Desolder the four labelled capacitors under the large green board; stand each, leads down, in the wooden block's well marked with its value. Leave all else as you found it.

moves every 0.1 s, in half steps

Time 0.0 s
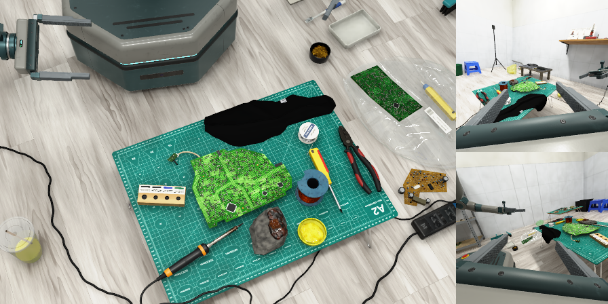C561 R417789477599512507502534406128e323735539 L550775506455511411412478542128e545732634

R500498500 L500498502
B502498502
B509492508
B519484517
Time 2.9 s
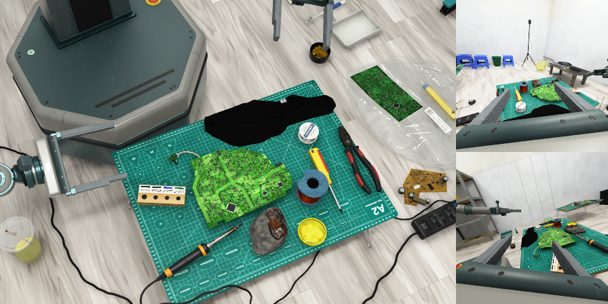C561 R445790405592515535526543413108e328737431 L549777472495523403403477500119e504730600

R586506494521530515500 L506500424528484501500e634438495
R562504495515524511500 L503498446520488501500e627436488
R546502498512518509500 L500496456514492501500e633430478
R540502498512516507500 L498496458514494501500e660412460
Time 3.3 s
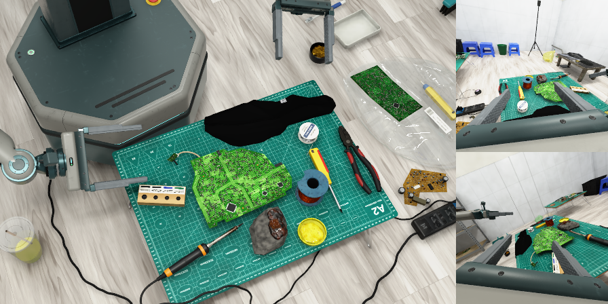C561 R456791404595519523510553416108e331740433 L549777461502536407403477489119e524721599

R538502498512514507500 L498496460512496501500e673394440
R538500500512514507500 L502498466514496501500e670388424
R538502498512514507500 L505500472514494501500
R538500498510516506490 L509502476516492501497
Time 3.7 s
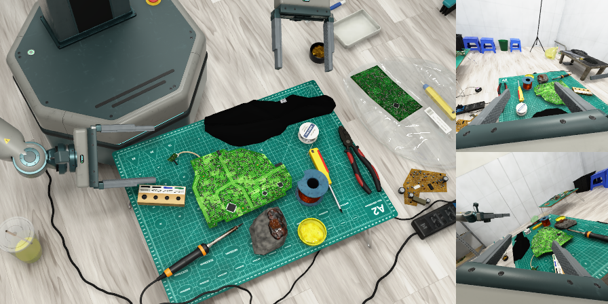C561 R462792404596521518502558419108e333741433 L549777454504541409404477485119e549706589

R542502498512518507500 L509506470518492501500
R548502500516520509500 L508506458522490501500e572460415
R552502501518524509500 L508506450524490501500e558474413
R556502501520524509500 L505506444526490501500e546488412
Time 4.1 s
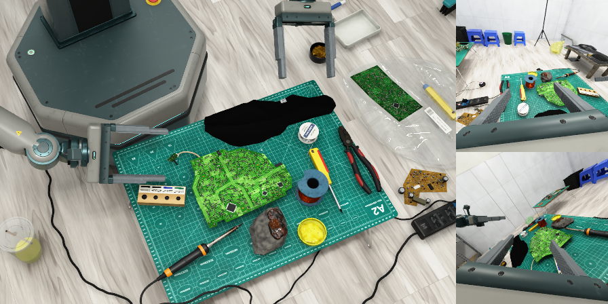C561 R470792404597524510492564424098e335742433 L551778449509549413405478478116e560699577

R556502501520526509491 L503504442528490501496e536496416
R564500501522530509500 L503504428532488502500e529512403
R572500503528538509500 L504506412536484502500e520528385
R580500508532544510491 L503506396542482504496e515538359
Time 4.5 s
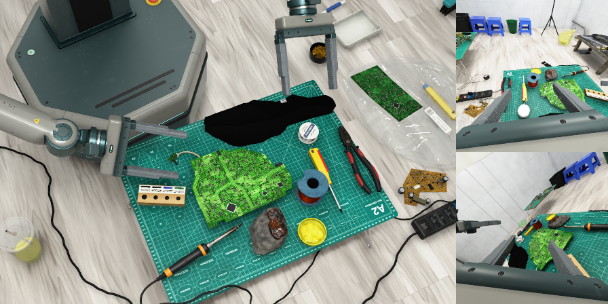C561 R479793404596528498478571434089e340741429 L552778438514561422407482469112e565700564

R584500512538552510500e577470400 L500508378550478504500e511540318
R581502516542560510490e594482420 L501506364556476505497e503532284
R573506522544564510500e600506467 L499504362558476505500e491522265
R563508527544566510491e599530517 L498500368556478505500
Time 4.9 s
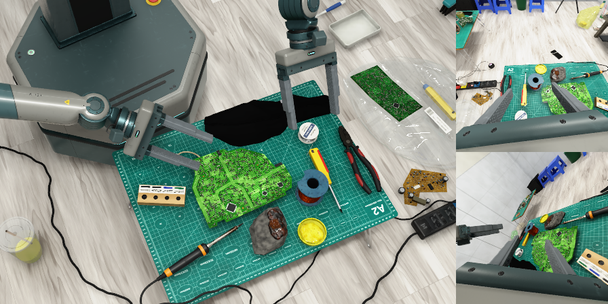C561 R492793406591534478459582459070e352739417 L553780419521579442412490454105e566706535

R550508534542568508500e593550561 L497496392548480504500
R540506540540570504491 L496494418536484502500
R526506547538570500500 L496494450524490501500
R514502549534572498491
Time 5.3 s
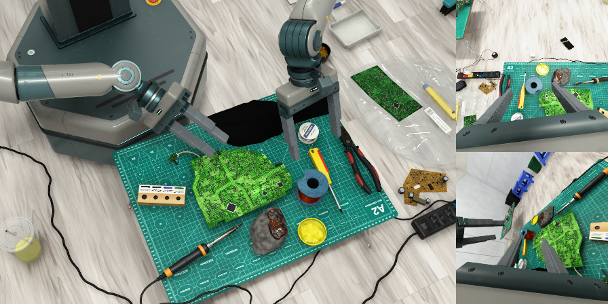C561 R500794411578544456449586494052e365747428 L553780404523590463417499445105e562706509

R497500554530572493500
R483498555526574491490 L500498496
R469500559523574489500
R457502560519574487493e552524663
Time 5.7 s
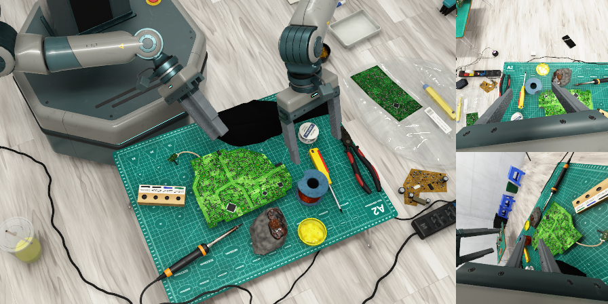C561 R499794420560550438456586526033e374755452 L553780403524591465417500444105e561705506

R449508560513570485500e543512648
R445514555509562484500
R452516544505548488500
R462514532502534490500
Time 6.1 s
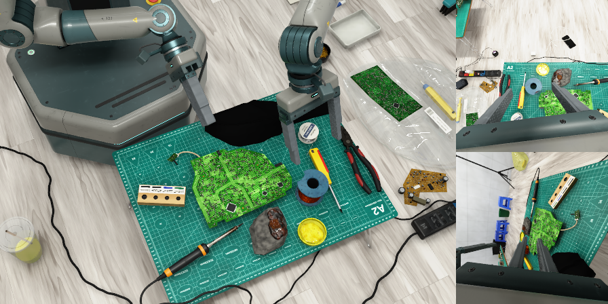C561 R492796428541551424474586543026e380756472 L553780403524591465417500444105e561705506

R477508519500520494500
R488504509500512496497
R494502504500506500497
R498500500500502500497
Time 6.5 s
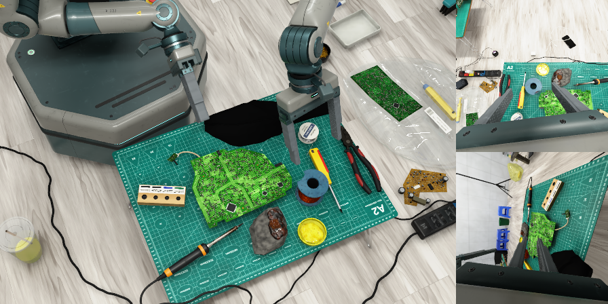C561 R489797430535550421480587546026e381756477 L553780403524591465417500444105e561705506

R498500500500500500497
R500498500500500500497
hold
hold
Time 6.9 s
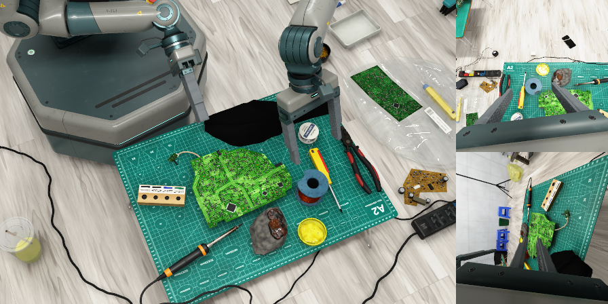C561 R489798430535550421480586546023e381756477 L553780403524591465417500444105e561705506

R498498500
hold
L498496502
R496498500 L498494502
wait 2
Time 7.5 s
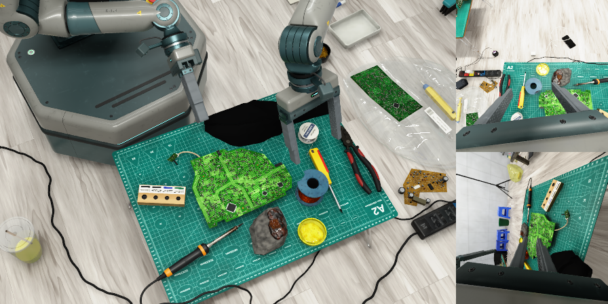C561 R489797430535550421480586546023e381756477 L553780403524591465417500444105e561705506

L498496500
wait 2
R498502500 L498502500
R500514500e500516498 L498514500e500518500
R500532500e500534498 L498532500e500536500
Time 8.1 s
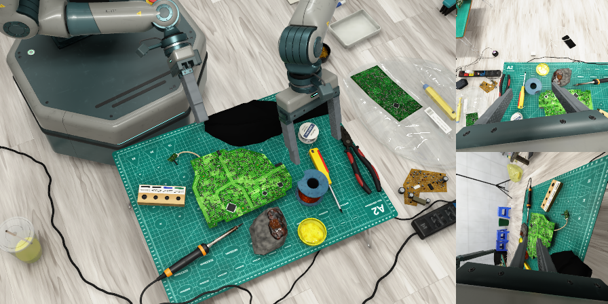C561 R489798430535550421480586546023e381756477 L553781403524591465417500444105e561705506

R500552500e502552498 L498552502e498554500
R500566502e502558500 L498566500e496564500
R498568502e502560500 L498568500e496564500
R498564502e500560500 L498564500e498564500
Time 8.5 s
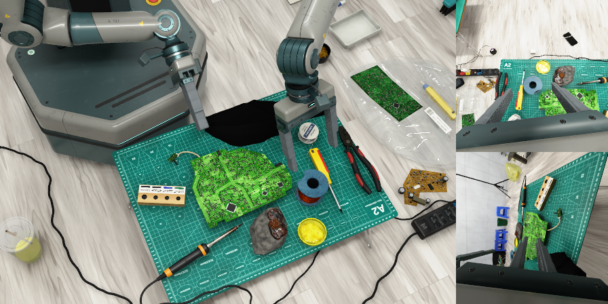C561 R489808430535550421480586546023e381764477 L553791403524591465417500444105e561714506

R498562500e500560500 L500560500e500562500
R498558500e500560500 L500556500e500560500
R500552500e500560500 L500550500e502558500
R500538500e500554500 L498538500e504548500
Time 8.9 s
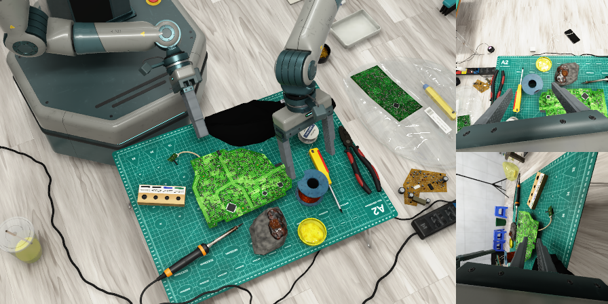C561 R489817430535550421480586546023e381773477 L553800403524591465417500444105e561723506

L498520500
hold
hold
hold
hold
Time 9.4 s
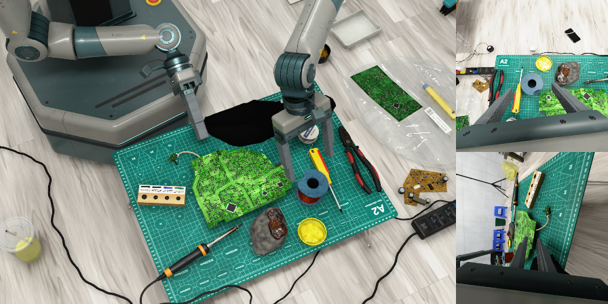C561 R489819430535550421480586546023e381778477 L553801403524591465417500444105e561727506

R505512484498498500500 L504518494
R511524471496498498500 L509536486
R516530457 L513554481
R518528455 L513560477498498500500
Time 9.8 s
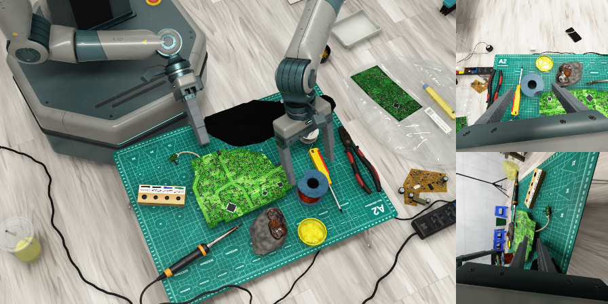C561 R490822427536549420480587545023e382778475 L554806401523591465417500444105e560728505

R518518459 L513558479
R516510465498498498500 L513552481
R513500471496498498500 L511546483
R511492473490500496500 L511538487
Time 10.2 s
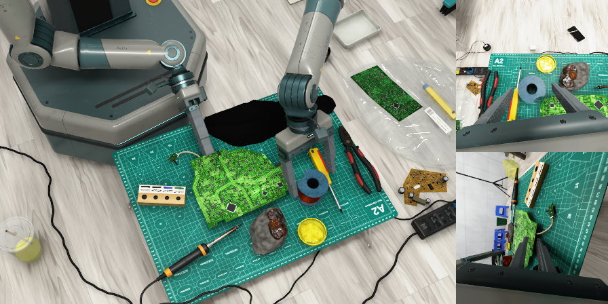C561 R493824421536548420480588544023e384778472 L556814398524591465418500443105e557731502

R511480475482500493500 L506526490
R509472478477500489500
R509464482477500489500
R505464486480500491500
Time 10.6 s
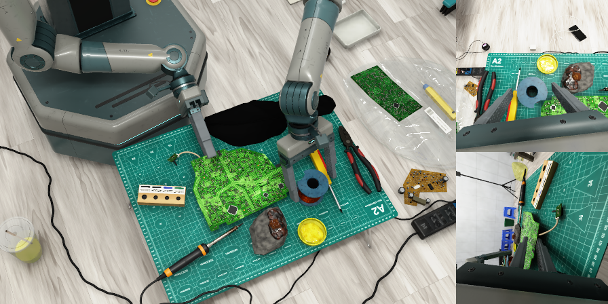C561 R494821418538538416484592535023e386777470 L557818397524591465418500443105e555733501

R504472490486500493500
R502482494
hold
hold
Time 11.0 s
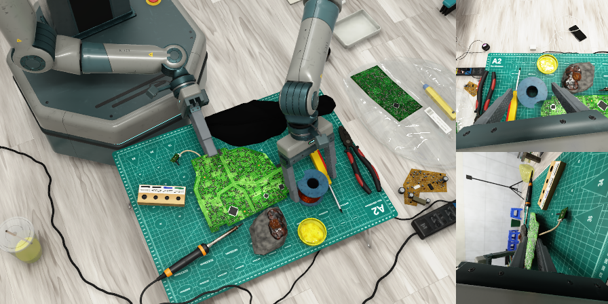C561 R495818417539532414487595529023e386777469 L557818397524591465418500443105e555733501

hold
R498498500500500500477 L498498500500500500461
hold
hold
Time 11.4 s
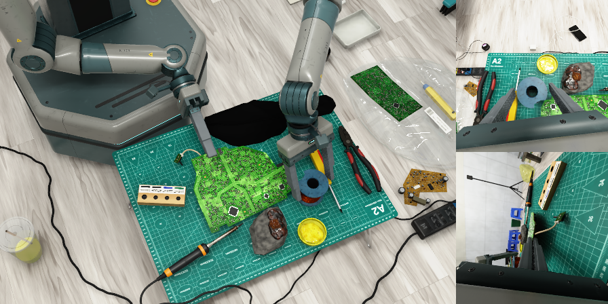C561 R495817417539532414487595529002e386777469 L557818397524591465418500443076e555733501

hold
hold
hold
hold
hold
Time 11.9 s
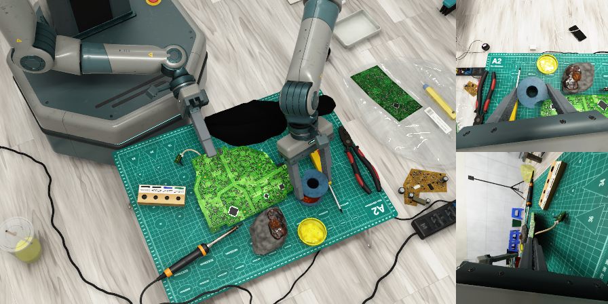C561 R495817417539531413487595528002e386777469 L557818397524591465418500443076e555733501

hold
R486474499504504492500
R472446499505508482500
R456412498505514470500e454504508
R446388495506518462500e449504510
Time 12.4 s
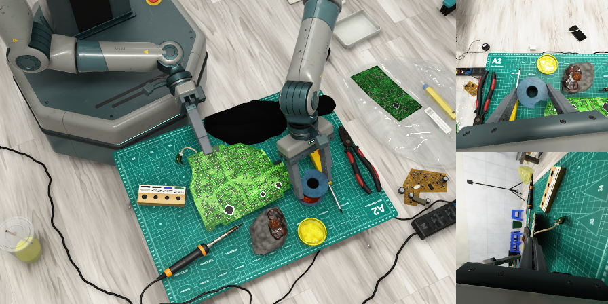C561 R492812416539532413493595532002e382778470 L557818397524591465418500443076e555733501

R443378481508522454500
R444380463514522453500 L498492500
R449396439522522453500 L494470502
R456412418530520455500 L482446503
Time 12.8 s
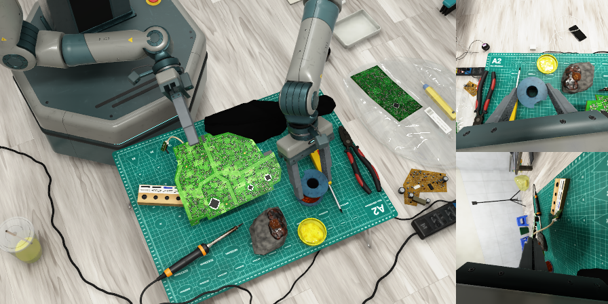C561 R484795412536530412518591538002e375778470 L557818397523591465418500443076e555733501

R465430404536516460500 L443440513
R473442395538514462500e495496448 L397450525
R477450389540514464500e501496436 L356472535
R479452387540514462500 L334486540
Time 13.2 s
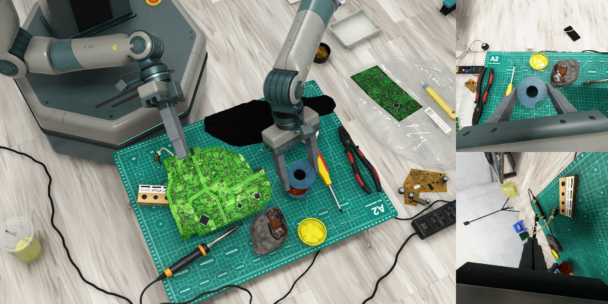C561 R479786397536541416539575553002e373778464 L545810400524591465418500443076e556732502

R481454389540512462500 L326492542
R481452389540512462500 L322494543
R481454389540512464500 L320494543
R481452389540512464500 L320496543
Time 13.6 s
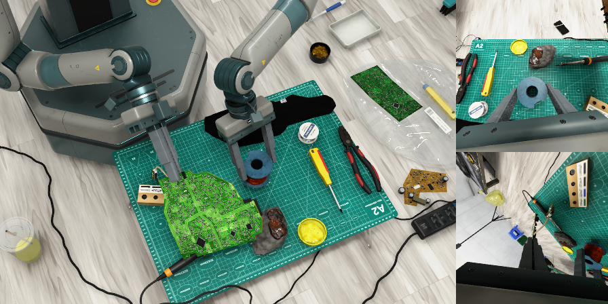C561 R476780380539553424555553565002e375777453 L519810406524591465418500443076e549740500

R483452389540512464500 L320496543
R483452389540512464500 L324500541
R483452391540512464500 L350512537
R483454397542512466500 L380530528e425552486
